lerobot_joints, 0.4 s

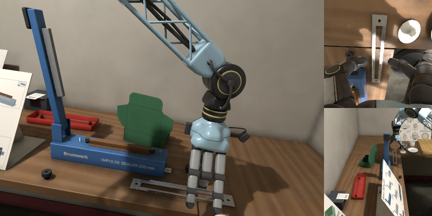R joints -11 53 -50 97 49 55 102, 698 -274 75, -1 1 -100, -94 -33 1, 51, tips 0 -38 160, 30 122 159, 0 36 162, -30 122 159. Torso joints 475. Camera 201 -344 437, 87 36 -34, 43 -90 12
{"j1.pos": -10.5, "j2.pos": 52.7, "j3.pos": -50.4, "j4.pos": 97.3, "j5.pos": 48.5, "j6.pos": 55.5, "j7.pos": 101.6, "grip.pos": 33, "thumb_x.pos": 0.0, "thumb_y.pos": -38.3, "thumb_z.pos": 160.1, "index_x.pos": 30.3, "index_y.pos": 122.2, "index_z.pos": 159.3, "middle_x.pos": 0.0, "middle_y.pos": 36.0, "middle_z.pos": 162.0, "ring_x.pos": -30.3, "ring_y.pos": 122.4, "ring_z.pos": 159.0, "t1.pos": 474.7}

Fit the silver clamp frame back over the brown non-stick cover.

{"j1.pos": -10.0, "j2.pos": 53.5, "j3.pos": -49.5, "j4.pos": 97.6, "j5.pos": 49.5, "j6.pos": 54.0, "j7.pos": 101.0, "grip.pos": 34, "thumb_x.pos": 0.0, "thumb_y.pos": -38.5, "thumb_z.pos": 160.1, "index_x.pos": 30.3, "index_y.pos": 125.4, "index_z.pos": 156.1, "middle_x.pos": 0.0, "middle_y.pos": 36.0, "middle_z.pos": 161.6, "ring_x.pos": -30.3, "ring_y.pos": 125.1, "ring_z.pos": 156.5, "t1.pos": 474.7}
